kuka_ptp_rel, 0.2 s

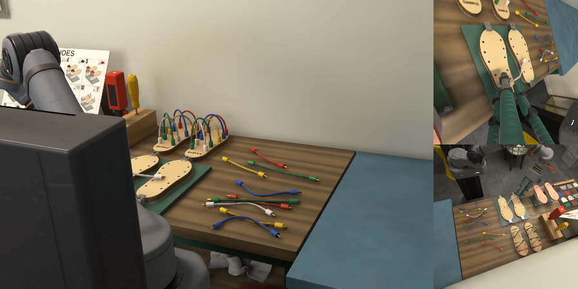R joints -54 -7 50 68 -64 104 8, 466 368 75, 28 -55 -79, 38 -69 62, 36. Torso joints 649. Base. Camera -456 -423 598, 82 42 -39, 44 -90 -6

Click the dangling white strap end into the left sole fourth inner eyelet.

PTP_REL {A1 0.82, A2 -1.18, A3 -1.70, A4 5.09, A5 -2.50, A6 -1.25, A7 -11.90}
GRIP(36.0)
